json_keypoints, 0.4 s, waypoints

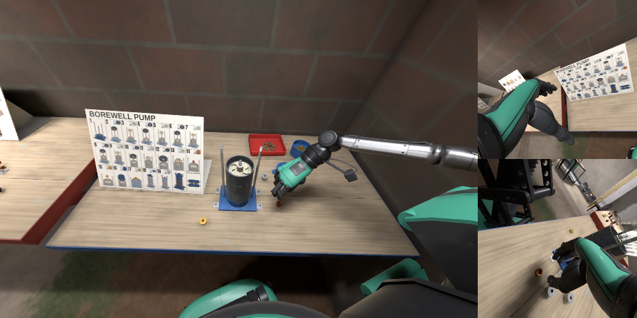R 352 -299 831, 9 3 -100, -16 99 1, 35, tips 15 22 124, 24 72 125, 6 72 125, -10 41 66, -21 39 60. L 426 247 1210, 0 0 -100, -100 0 0, 96, tips 15 12 123, 21 -106 124, 4 -106 125, -13 -107 122, -28 -104 102. Base. Head -20 40. Camera 129 -29 1308, 64 -26 -72, -34 -94 4
{"right": {"points": [340.8, -302.5, 950.9, 356.2, -326.4, 831.1, 347.2, -272.2, 831.8], "thumb": [15.1, 21.7, 124.2], "index": [24.0, 71.7, 125.3], "middle": [6.4, 71.6, 125.4], "ring": [-10.0, 40.6, 65.7], "little": [-21.1, 38.8, 59.7]}, "left": {"points": [425.5, 246.4, 1330.1, 367.9, 246.7, 1209.9, 483.9, 246.8, 1210.3], "thumb": [15.1, 12.0, 123.1], "index": [21.1, -105.7, 124.2], "middle": [4.0, -106.2, 125.3], "ring": [-12.5, -106.9, 121.5], "little": [-28.1, -104.4, 102.2]}, "base": [0.0, 0.0, 0.000], "head": [-0.349, 0.699]}

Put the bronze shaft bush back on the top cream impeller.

{"right": {"points": [339.9, -301.4, 874.3, 355.9, -325.7, 754.7, 347.0, -271.2, 755.2], "thumb": [15.1, 21.2, 124.2], "middle": [6.6, 70.9, 125.3], "ring": [-10.0, 40.6, 65.8], "little": [-20.8, 38.8, 59.7]}, "left": {"points": [425.2, 246.6, 1330.1, 367.6, 246.9, 1209.9, 483.6, 247.0, 1210.3]}, "base": [0.1, 0.0, 0.000]}
